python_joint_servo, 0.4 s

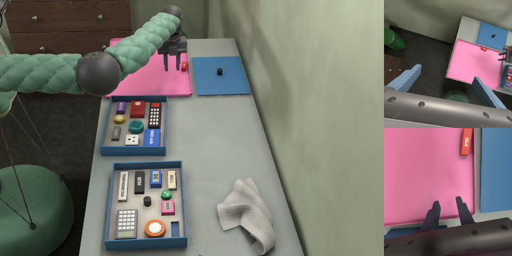R joints 104 30 -103 97 -79 83 -26, 792 -42 83, -1 0 -100, 100 2 -1, 34. L joints 137 68 -91 117 105 -103 50, 584 386 478, 43 0 -90, 0 -100 0, 110. Torso joints 546. Base. Camera 659 -1447 966, 12 75 -65, 99 -14 2
right.servo_j([1.812, 0.521, -1.794, 1.700, -1.378, 1.446, -0.450])
right.gripper.move(0.034)
left.servo_j([2.394, 1.195, -1.595, 2.042, 1.837, -1.793, 0.873])
left.gripper.move(0.110)
torso.move(0.546)
base.move(0.000, 0.000, 0.000)

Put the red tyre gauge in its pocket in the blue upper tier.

right.servo_j([1.788, 0.341, -1.794, 1.496, -1.361, 1.430, -0.278])
left.servo_j([2.395, 1.193, -1.595, 2.043, 1.838, -1.793, 0.876])
